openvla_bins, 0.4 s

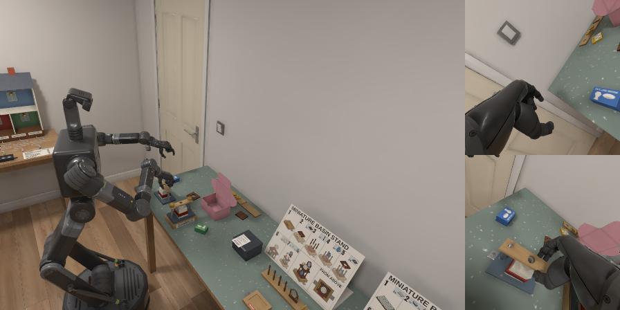R -422 199 1816, -9 86 49, 80 -23 55, 26, tips 15 27 124, 24 68 125, 6 68 125, -10 43 56, -22 42 51. L -458 2 2073, 20 72 67, -95 30 -4, 32, tips 15 -14 124, 15 -79 125, 6 -43 74, -10 -40 66, -21 -39 59. Base. Camera 1167, 8 -88 -47

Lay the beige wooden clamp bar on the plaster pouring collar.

127 130 130 128 128 128 29 128 128 128 128 128 128 128 128 128 128 128 128 128 128 128 128 128 128 128 128 128 86 128 128 128 128 128 128 128 128 128 128 128 128 128 128 128 128 128 128
